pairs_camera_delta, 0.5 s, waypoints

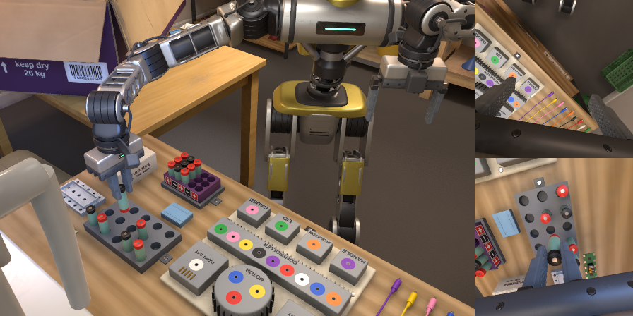R -250 70 941, -2 79 61, -62 47 -62, 20. L 331 -86 885, -1 79 62, 100 5 -5, 110. Base. Camera 797, 1 -79 -62

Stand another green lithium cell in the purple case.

R: position x=+143 y=-84 z=+121 rotation rx=+0.2 ry=+0.6 rz=+0.0 grip=-6 | L: position x=+0 y=+0 z=+0 | base forward=+0 left=+0 turn_left=+0.0
